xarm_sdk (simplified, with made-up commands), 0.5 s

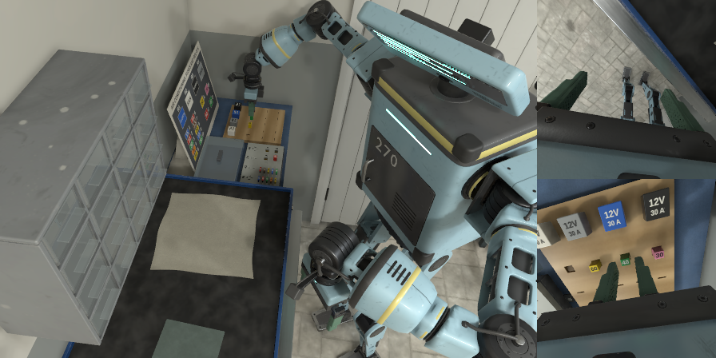R 190 -710 41, 0 0 -100, -51 -86 0, 26. L 415 207 251, 0 0 -100, 0 -100 0, 110. Base. Camera 727 544 1098, -31 -61 -73, -91 41 5
right.set_servo_cartesian([189.8, -709.9, 41.5, -179.9, 0.2, -30.4])
right.set_gripper_position(199)
left.set_servo_cartesian([415.2, 207.4, 251.3, 180.0, 0.0, 0.1])
left.set_gripper_position(850)
base.move(0.0, 0.0, 0.0)

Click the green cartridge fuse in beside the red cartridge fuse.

right.set_servo_cartesian([189.7, -708.5, 28.6, -180.0, 0.7, -30.4])
left.set_servo_cartesian([415.0, 207.5, 251.3, 180.0, 0.0, 0.1])
base.move(-0.1, 0.0, 0.0)
